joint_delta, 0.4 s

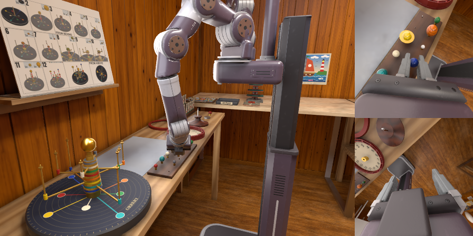R joints 66 11 37 115 0 17 -37, 177 -446 297, 0 0 -100, -47 -88 0, 94. L joints 45 64 65 63 78 42 -18, 268 192 48, 25 -67 -70, -94 -35 0, 22. Torso joints 932. Base. Camera -37 1040 426, 33 -91 -24, -94 -34 0

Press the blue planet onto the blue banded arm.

L499425461548507526592478 B500500500
